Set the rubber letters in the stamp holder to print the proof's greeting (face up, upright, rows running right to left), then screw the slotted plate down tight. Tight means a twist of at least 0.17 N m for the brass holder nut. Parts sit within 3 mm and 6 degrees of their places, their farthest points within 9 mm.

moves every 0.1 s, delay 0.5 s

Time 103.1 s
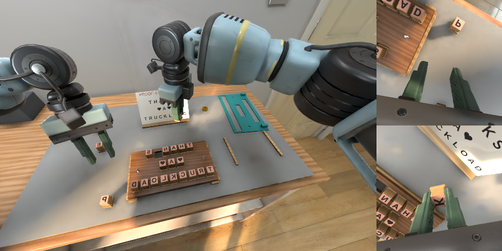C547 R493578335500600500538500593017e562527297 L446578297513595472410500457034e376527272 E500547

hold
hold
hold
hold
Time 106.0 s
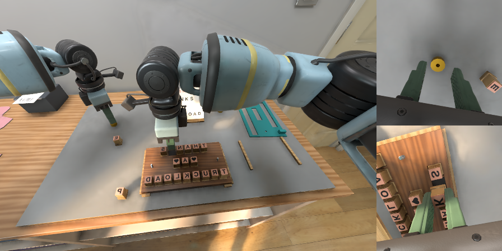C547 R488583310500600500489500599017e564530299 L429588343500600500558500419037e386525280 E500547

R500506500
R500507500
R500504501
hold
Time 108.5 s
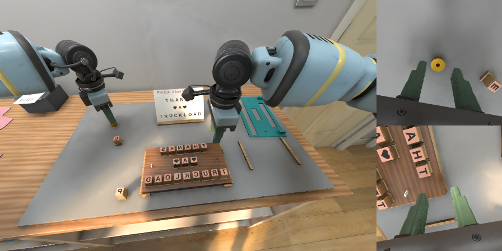C547 R525583319500600500492500600034e594530293 L429588343500600500558500419037e386525280 E500547

R562501514500502500500e527503475
R560501514500502500500
R553505513
R539511509500501499500
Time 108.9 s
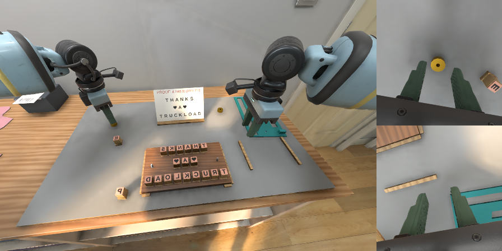C547 R551583325500600500495500600034e613532283 L429588343500600500558500419037e386525280 E500547

R524513506
R510512503501501500500
R502509501
hold
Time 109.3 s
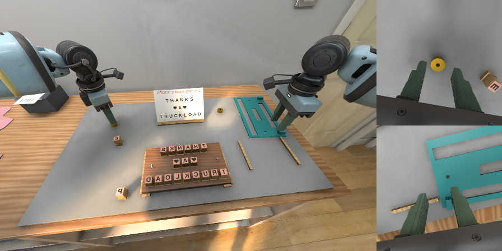C547 R577584331500600499498501600034e625534273 L429588344500600500558500419037e386525280 E500547

hold
hold
R500505500
R500511499
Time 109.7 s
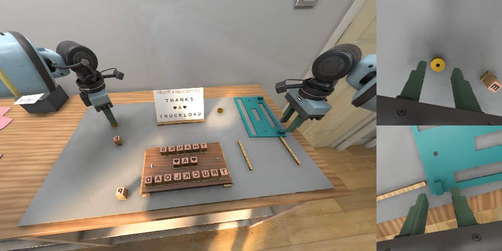C547 R586589333500600500499500600034e628537269 L429588344500600500558500419037e386525280 E500547

R500515499
R499514500500499500500
R499511500
R500507500500500500466
R500504500
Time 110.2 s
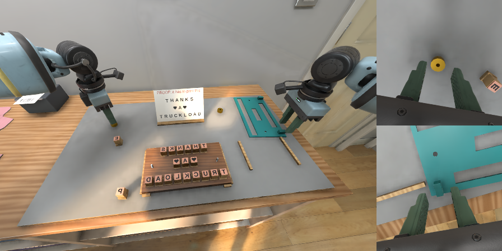C547 R586590333500600500499500600034e629537269 L429588344500600500558500419037e386525280 E500547

hold
hold
hold
hold
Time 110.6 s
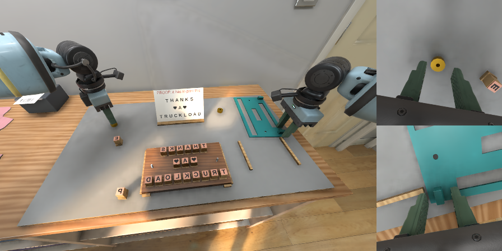C547 R586596333500600500498500600034e629540269 L429588344500600500558500419037e386525280 E500547

R500500501
R500493501e500494500
R500484501e499489501
R500475500e499490501
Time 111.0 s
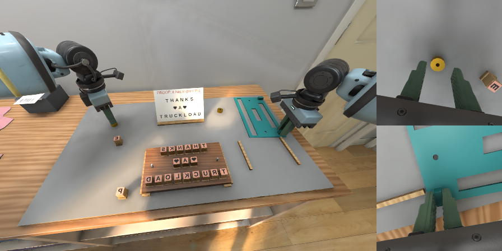C547 R586596333500600500498500600011e629540269 L429588344500600500558500419037e386525280 E500547

R499470499500499500500e500490499
R496477494500496500500
R491486487501491500500
R482495477501483500500
R474498470500476500500
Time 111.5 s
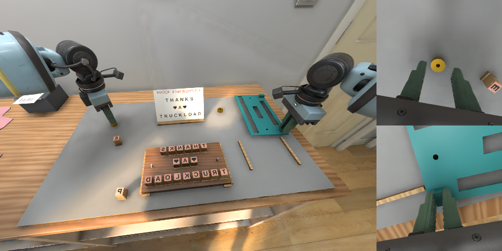C547 R586592333500600499499501600011e629538269 L429588343500600500558500419037e386525280 E500547

R469500468500472500500
R467500470500471500500
R465500475500471501500e493497508
R463500479500470501500e490495512
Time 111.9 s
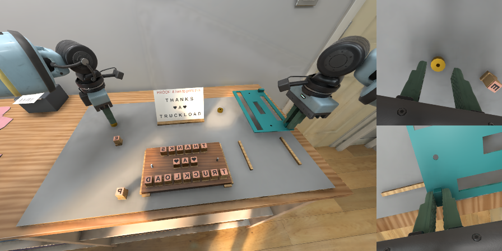C547 R583583329500600500489500599011e629534268 L429588343500600500558500419037e386525280 E500547

R462500484500470501500
R460500489500471500500
R459499494500471500500
R458500498500471501500
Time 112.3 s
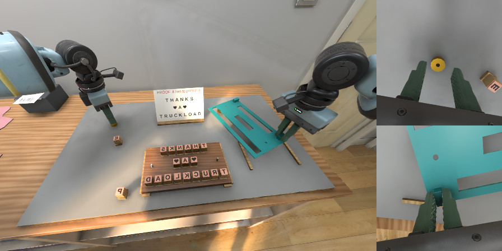C547 R570583316501600500449500586011e630535267 L429588343500600500558500419037e386525280 E500547

R458500504500471501500e468498526
R457500509500471501500e464497526
R456500513500471501500e461497525
R458501514500474501500
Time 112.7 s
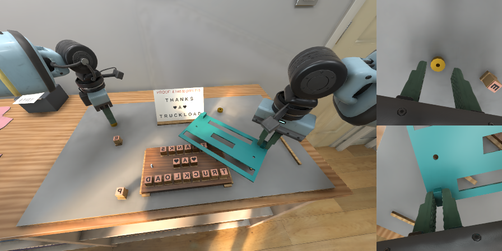C547 R553583310501600500417501556011e623533274 L429588343500600500558500419037e386525280 E500547

R469501513500480501500
R481502509501488501500
R491503505501494501500
R497503502
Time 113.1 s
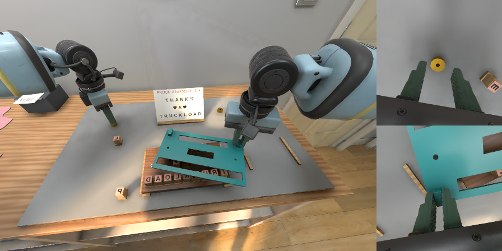C547 R535583312501600499401501515011e610533286 L429588343500600500558500419037e386525280 E500547

hold
hold
hold
R500501499499500500500
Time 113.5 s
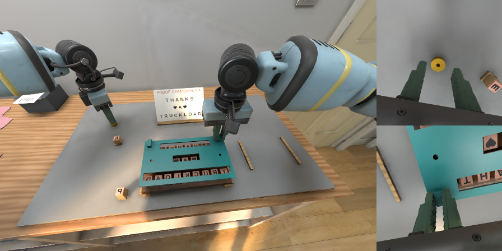C547 R523584316500600500401500489011e597533293 L429588343500600500558500419037e386525280 E500547

R499504499
R499506499
R499506499
R500506499
R500507500
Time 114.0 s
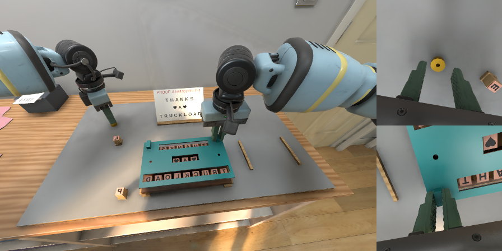C547 R523585317500600500401500488011e596533293 L429588343500600500558500419037e386525280 E500547

R500507500
R500506500
R500503500
R500501500
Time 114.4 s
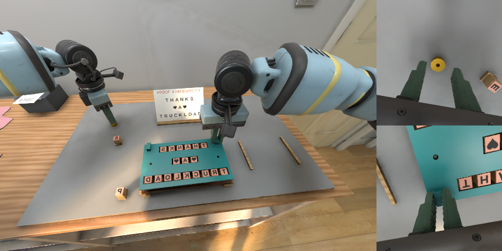C547 R523587316500600500401500488011e596535293 L429588343500600500558500419037e386525280 E500547

hold
hold
R500502500 L499506500
R500504500 L498512500
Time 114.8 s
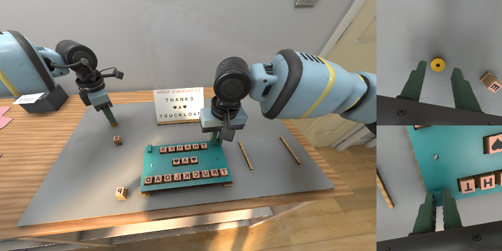C547 R523590316500600500401500488011e596536293 L429588343500600500558500419037e386525280 E500547

R500504500 L498515500
R500503500 L499515500
L500512500
R500501500500500500511 L500508500500500500463
L500504500
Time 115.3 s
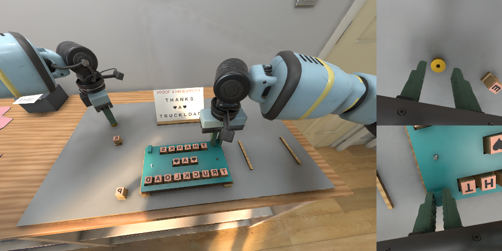C547 R523591316500600500401500488011e596537293 L429590343500600500558500419037e386525280 E500547

hold
hold
R500499500 L500499500
R500494500 L500492500
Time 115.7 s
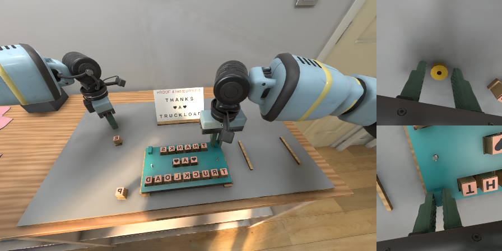C547 R523592316500600499401500488013e596538293 L429595343500600500558500419037e386528280 E500547

R500487501500501500500 L500483500e501488498
R501481503500503500500e499487500 L503474498501497500500e500485497
R502479509500507500515 L507471494500492500500
R506484525500519500500 L516477484500479501500
R510492541500531500500 L525487475500467501500
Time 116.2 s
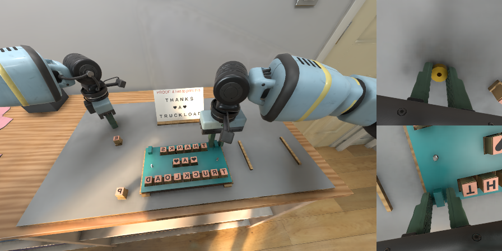C547 R523592316500600499401500488022e596538293 L428596343500600500558500419022e386528280 E500547

R512497550500538500500 L531495470500460500500
R512500552500540500500e485498505 L532499468500458500500e504488499
R512501551500540500500e482498506 L532500467500458500500e506486500
R512502550501538500500e478499507 L532500468500458500500e509487502
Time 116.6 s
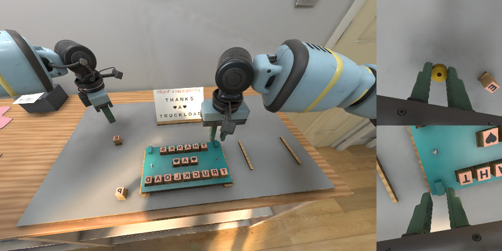C547 R523585318500600499400500494023e596533293 L430586342500600500563500422022e386523279 E500547

R512504547501537499500 L532500468500457500500e510488503
R509508538500530499500 L533500468499457500500e513486504
R506511528500522500500 L533499468500457500500
R504513518501514500500 L533500468500457500500
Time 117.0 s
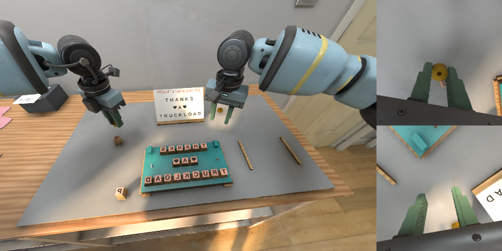C547 R528583338500600499410500544037e591532295 L442583330500600501594501465022e386518278 E500547

R502511509 L533500468500457500500
R501508503501502500500 L531501469500459500500
R500504501 L525503475500466500500e517496508
L517505483500476500500e511503508
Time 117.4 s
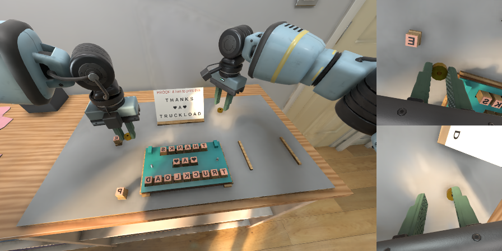C547 R533584357500600499444501583037e581533298 L456583316500600500596500526022e390512279 E500547

L509505491500487500500
L503504497
hold
hold
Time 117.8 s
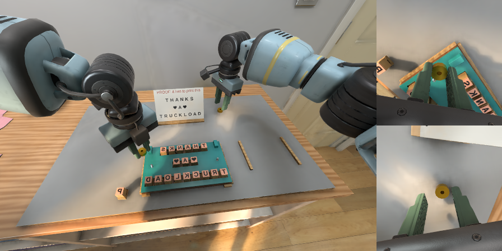C547 R534589362500600500455500589037e578536299 L470583303500600500563500578022e399506281 E500547

hold
R502506502
R503512504
R503516503
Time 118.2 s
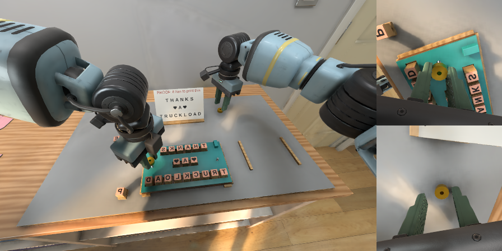C547 R534589362500600500455500589037e578536299 L475585298500600500544500590022e403507284 E500547

R501515502
R501512501
R500508501500500500463
R500504500
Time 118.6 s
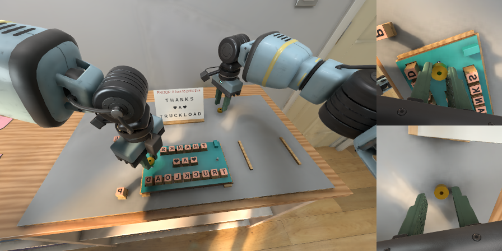C547 R534591363500600500455500590037e578536299 L475585298500600500544500590022e403507284 E500547

R500501500
hold
R500499500
R500492500
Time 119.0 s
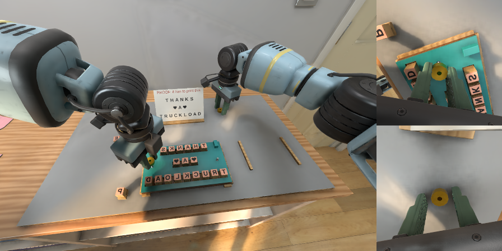C547 R535597363500600500455500589037e577540299 L475585298500600500544500590022e403507284 E500547

R500483500500499500500
R499474497500497500500
R498471493500492499500
R497477482500481499500e514484496
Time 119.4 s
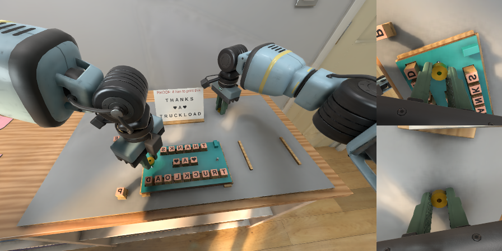C547 R535597363500600500455500589022e577540299 L475585298500600500544500590022e403507284 E500547

R495487471500468500500
R493495462500458501500
R491498458500453500500
R491500456499451500500e522501493
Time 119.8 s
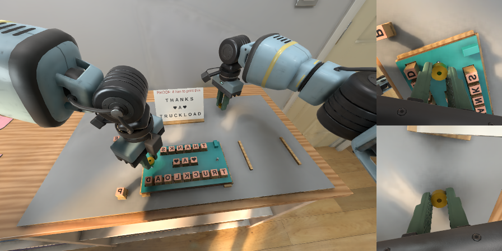C547 R534589362500600500452500588022e577537299 L475585298500600500544500590022e403507284 E500547

R491500455499450500500e519498493
R491500455500450500500e516500494
R491500455500450500500e513502495
R491502455499450500500e510502496
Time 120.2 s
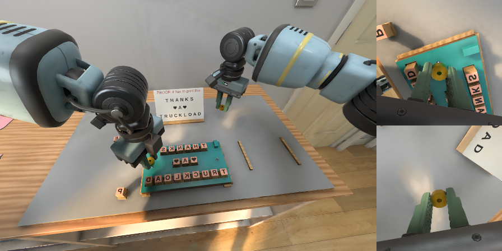C547 R532584350500600501416500554022e586533296 L475585298500600500544500590022e402507284 E500547

R491500456499451500500e507502497
R491500457499452500500e504500498
R492502459499454500500
R493503467500463500500
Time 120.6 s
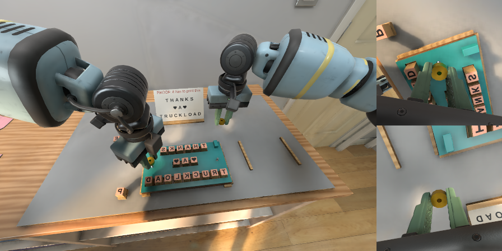C547 R528584330500600501401500483022e595533293 L475585298500600500544500590022e402507284 E500547

R495504477500474500500
R497505488499487500500
R499504496499495500500
hold
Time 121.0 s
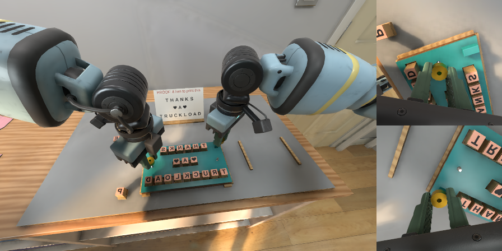C547 R524584312500600500437500422022e598534292 L475585298500600500544500590022e402507284 E500547

hold
hold
R500503500 L501502500
R499506500 L501504500
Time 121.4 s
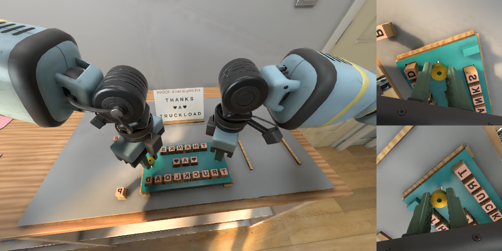C547 R523586303500600500465500406022e598535292 L475585298500600500544500590022e403507284 E500547

R499507500 L501506500
R499506500 L500506499
R500506500 L500506499
R500506500 L500507500
R500506500 L501508500
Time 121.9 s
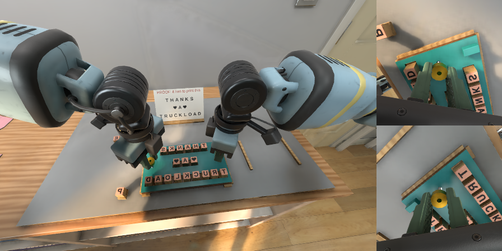C547 R523587303500600499466500406022e598536292 L475586298500600500544500590022e403507284 E500547

R500508500 L501507500
L501504500
R499502501501500501500
hold
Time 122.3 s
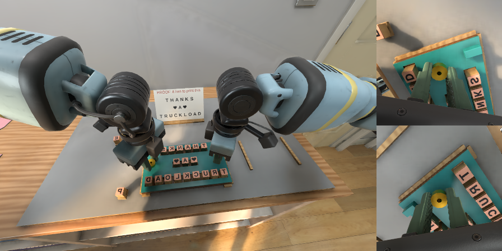C547 R522590303501600499466500406022e598538292 L475588298499600501544500590022e403508285 E500547

hold
R499502501500524501500e499498500 L501504500499524499500
R499502501500547501500 L501504499499547499500
R499502501500557500500 L500504499499556499500e497512503
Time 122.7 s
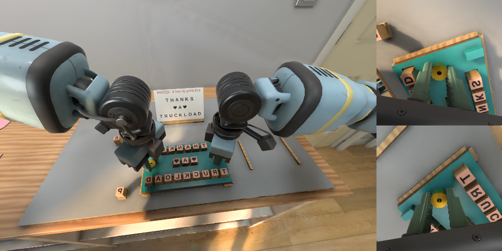C547 R522591303501600499466500406022e598539292 L475589298499600500544500590022e403509286 E500547

R499502501500558500500 L500504499499558499500e496509502
R499502501500558500500 L500504499499559499500e496510502
R500502501500558500500 L499504499499558499500e496512502
R500501501500558500500 L499504499499558500500e496511502
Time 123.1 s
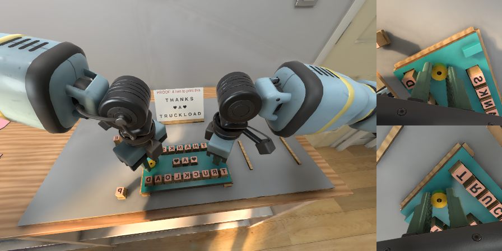C547 R522591303500600500446500416022e598538292 L475589298499600500563500578022e403510286 E500547

R500501501500558500500 L499504499499558500500e497510502
R500501501500558500500 L499504499499558500500e498510502
R500501501500558500500 L498504499499559500500e497508501
R500501501500558500500 L498504500498558500500e497508501
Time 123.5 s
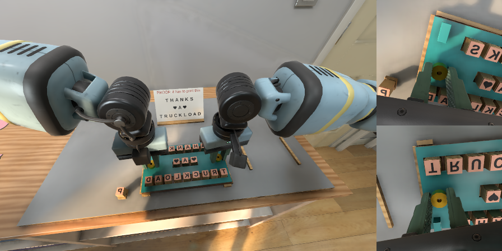C547 R522592303500600500401500484022e598538292 L475590298500600501600500505022e401514286 E500547

R500501501500558500500 L498504500498557501500
R500501501500558500500e499497500 L498504500499558501500
R500501501500558500500 L498504501499559500500
R500501501500558500500e500496500 L498504501499558500500e497507501
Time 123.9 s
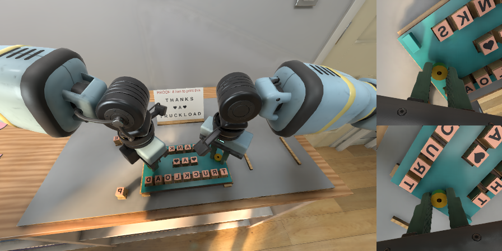C547 R522592303500600500416500555022e598537292 L475590298500600501577501437022e400517287 E500547

R500501501500557500500 L498504501499557500500e499506501
R500501500500557500500 L499504502500558500500e501508502
R500501500500557500500 L499504502500558500500e501508502
R500501500500557500500 L499504502500558500500e499507501
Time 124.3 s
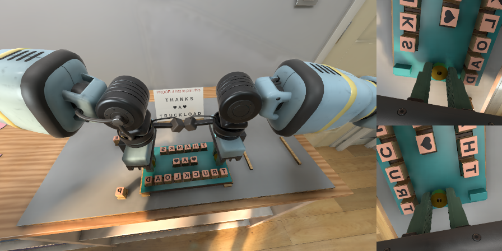C547 R522591303500600500497500600022e598536292 L475589298500600501493501400022e399520287 E500547

R499501500500558500500 L500504502500558500500e501508502
R499501500500557500500 L500504502500558500500e501508502
R499501500500557501500 L500504502500558500500e502507502
R499501500500557501500 L501504502500558500500e502506502
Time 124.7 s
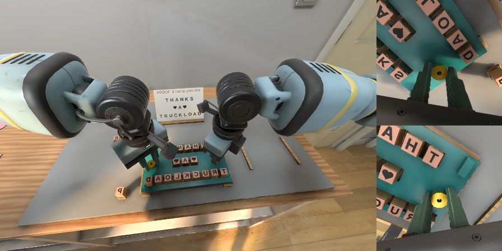C547 R522592303500600500572500569022e598534292 L475590298501600500421501439022e399523288 E500547

R499501500500557500500 L501504501499558500500e501507502
R499501500499557500500 L501504501499558500500e501507502
R499501500500554501510 L501504501500554499510e501506501
R499501501500534501509 L501504501500534499509
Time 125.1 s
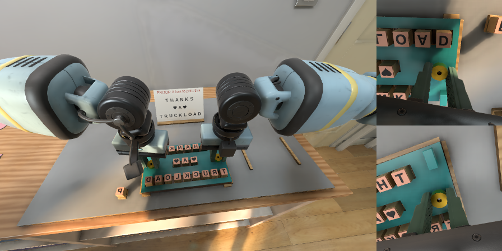C547 R522592303500600500600500491022e598533292 L475590298500600500402500519022e398525288 E500547

R500501501500513500500 L501503500500513500500
hold
R500500499500496500500 L500499500500497500500
R500500500500476500500 L499500501500477500500
